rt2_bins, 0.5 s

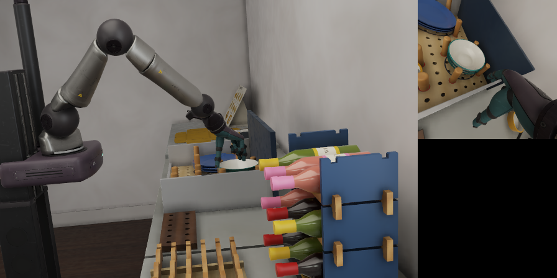R 590 86 184, 0 -1 -100, 77 64 -1, 96, tips 15 -13 123, 24 106 124, 7 106 125, -10 40 66, -21 39 60. Base. Camera 496 -1394 556, 2 98 -19, 100 -3 -8

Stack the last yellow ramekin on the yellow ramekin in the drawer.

0 192 69 127 128 128 57 0 128 128 128 128 128 128 128 128 128 128 128 128 128 128 128 128 128 128
